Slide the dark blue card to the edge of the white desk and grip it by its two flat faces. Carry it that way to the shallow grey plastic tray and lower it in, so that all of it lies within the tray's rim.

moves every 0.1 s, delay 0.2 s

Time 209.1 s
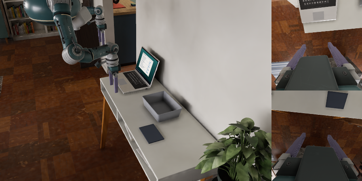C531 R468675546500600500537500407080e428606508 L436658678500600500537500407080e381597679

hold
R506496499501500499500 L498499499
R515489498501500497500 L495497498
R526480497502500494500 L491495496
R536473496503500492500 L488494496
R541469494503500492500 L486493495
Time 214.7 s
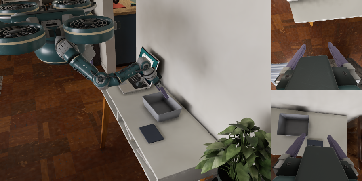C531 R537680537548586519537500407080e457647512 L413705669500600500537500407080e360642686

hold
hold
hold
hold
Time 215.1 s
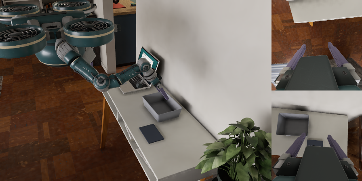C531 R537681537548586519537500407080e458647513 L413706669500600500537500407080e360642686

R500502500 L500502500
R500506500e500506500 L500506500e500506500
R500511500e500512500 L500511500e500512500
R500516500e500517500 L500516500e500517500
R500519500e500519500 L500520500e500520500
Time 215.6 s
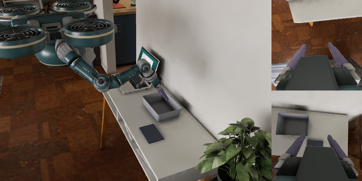C531 R537683537548586519537500407080e457649513 L413708669500600500537500407080e360644686

R500524500e499523500 L500525500e500523499
R500527500e499524500 L500527499e500524499
R500526500e499524500 L500526500e500524499
R500525500e499523500 L500524500e500523499
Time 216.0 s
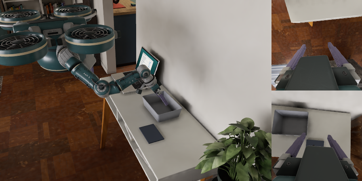C531 R537693537548586519537500407080e457658513 L413718669500600500537500407080e360654686

R500522500e500522500 L500521500e500522500
R500521500e500521500 L500521500e500521500
R500519500e500521500 L500520500e500520500
R500521500e500521500 L500522500e500521500
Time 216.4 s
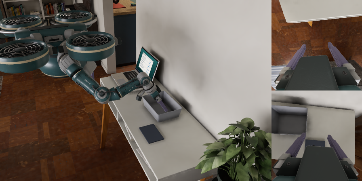C531 R537702537548586519537500407080e457667513 L413727669500600500537500407080e360663686

R500521500e500521500 L500521500e500521500
R500521499e500521499 L500520500e500521500
R500522499e500522500 L500521500e500522500
R500522500e500522500 L500522500e500522500
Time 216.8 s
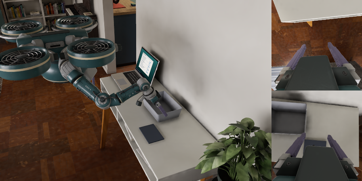C531 R537711537548586519537500407080e457676513 L413736669500600500537500407080e360672686

R500522501e500522500 L500522500e500522500
R500521500e500521500 L500521500e500521500
R500521500e500521500 L500522500e500521500
R500522500e500521500 L500522500e500522500
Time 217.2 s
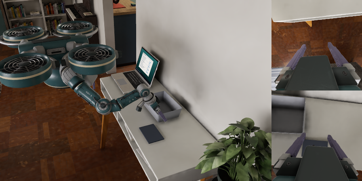C531 R537720537548586519537500407080e457685513 L413745669500600500537500407080e360681686

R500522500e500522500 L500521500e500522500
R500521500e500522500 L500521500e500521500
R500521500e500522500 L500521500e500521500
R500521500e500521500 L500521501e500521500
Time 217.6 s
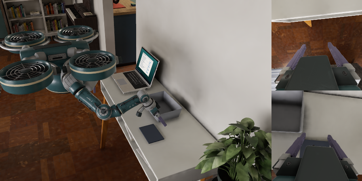C531 R537729537548586519537500407080e457694513 L413754669500600500537500407080e360689686

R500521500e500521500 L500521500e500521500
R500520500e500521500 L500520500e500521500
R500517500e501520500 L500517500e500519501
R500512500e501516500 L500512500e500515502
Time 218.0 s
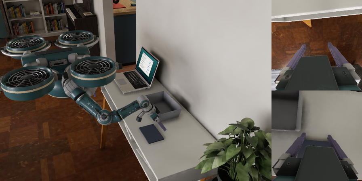C531 R537738537548586519537500407080e457703513 L413763669500600500537500407080e360698686

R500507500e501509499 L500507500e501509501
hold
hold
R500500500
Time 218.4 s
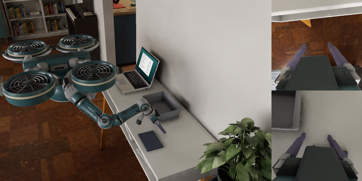C531 R537741537548586519537500407080e458707512 L413766669500600500537500407080e360702686

hold
hold
R499498492500501500500
R498496483
R497496473500502500500
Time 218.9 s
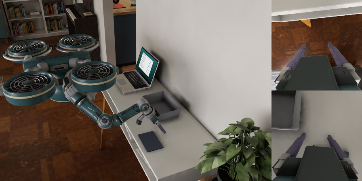C531 R537741536548586519537500407080e457707512 L413766669500600500537500407080e360702686

R496499467500502500500
R496501468500502500500 L500500500
R496504473500502500500
R498504482500502500500
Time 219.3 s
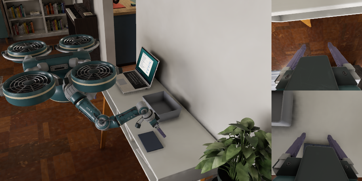C531 R536740524548586518534500406080e454705506 L413766669500600500537500407080e360702686

R499503489
R499502495
hold
hold
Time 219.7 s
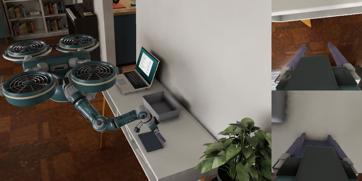C531 R535741519549586517533500406080e453705504 L413766669500600500537500407080e360702686

hold
R500501500
R500504500
R500506500
R500507500
R500506500
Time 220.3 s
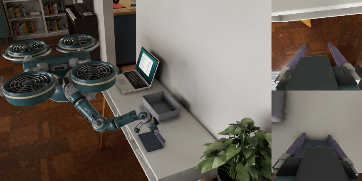C531 R535742519549586517533500406080e452706504 L413766669500600500537500407080e360702686

R500506500
R500506500
R500506501
R500506501
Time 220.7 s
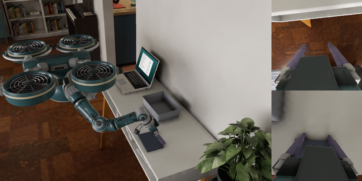C531 R535744519549586517533500406080e452706504 L413766669500600500537500407080e360702686

R500500500
hold
hold
hold
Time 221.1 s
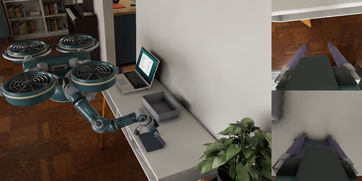C531 R535745519549586517533500406080e452706504 L413766669500600500537500407080e360702686

hold
hold
R495499499500500501500
R488499497499499503500
R478499493498498504500
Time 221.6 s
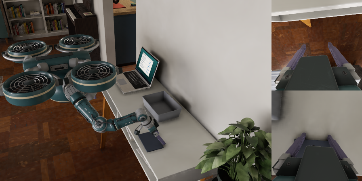C531 R534745519548586517533500406080e452706504 L413766669500600500537500407080e360702686

R471500489498497505500
R470501489498497506500
R474501491498498506500
R481501493499499505500
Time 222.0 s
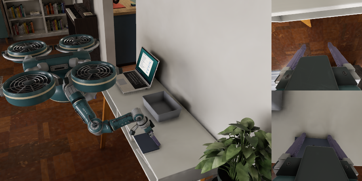C531 R524744515542589516536500407080e446705498 L413766669500600500537500407080e360702686

R487501495
R493501497499500502500
R497500499
hold
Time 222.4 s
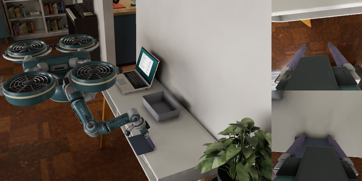C531 R518745513538591515537500407080e442704495 L413766669500600500537500407080e360702686

hold
hold
R500495500501501496500
R499490500502503491500
R498489499502506487500
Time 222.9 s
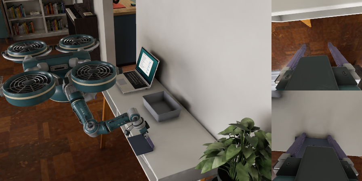C531 R518744513538591515537500407080e442704495 L413766669500600500537500407080e360702686

R497490498503508484500
R496491497503508483500
R494492496503508482500
R492492496504508483500
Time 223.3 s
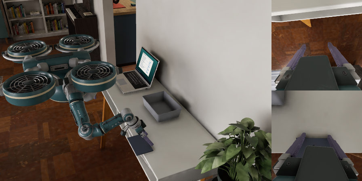C531 R517740512556581514528497404080e431712494 L413766669500600500537500407080e360702686

R491492496505509483500
R489493496506509483500
R487494496506509483500
R486494495506509484500
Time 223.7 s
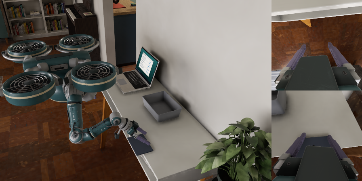C531 R514736510576564510515498401080e416723499 L413766669500600500537500407080e360702686

R485495494507509484500
R484496494508509485500
R483497494509510485500
R482498495510510485500
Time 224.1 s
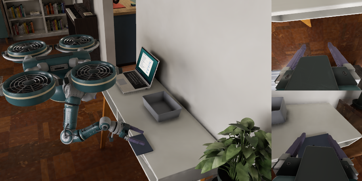C531 R508734508590544505503506400080e401730510 L413766669500600500537500407080e360702686

R481499494511509485460
R482500494511508486460
R482502494512508487460
R483503495514509488460
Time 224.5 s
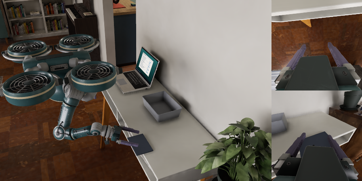C531 R500733506597524497492521402080e388730522 L413766669500600500537500407080e360702686

R484504496514508489460
R486505496515507489466
R487506495516507490500
R488507496516507491500
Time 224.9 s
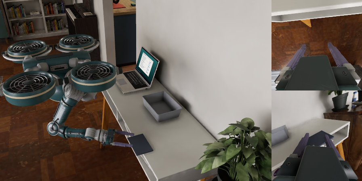C531 R493735504599509489486541410047e379726524 L413766669500600500537500407080e360702686

R490508498516506491500
R493508499517505492500
R495508499518505492500
R497508499518504493500
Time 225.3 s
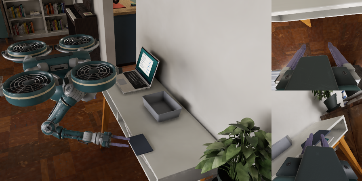C531 R488738502598500481485563424027e377721517 L413766669500600500537500407080e360702686

R499508500518503494500
R501508500519503494500
R502507501519503494500
R503506502519503495500
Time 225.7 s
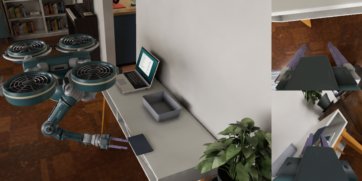C531 R487741502597497475488582444027e378722517 L413766669500600500537500407080e360702686

R504506502519502495500
R505506501519501495500
R505505500519501495500
R504503500519501495500
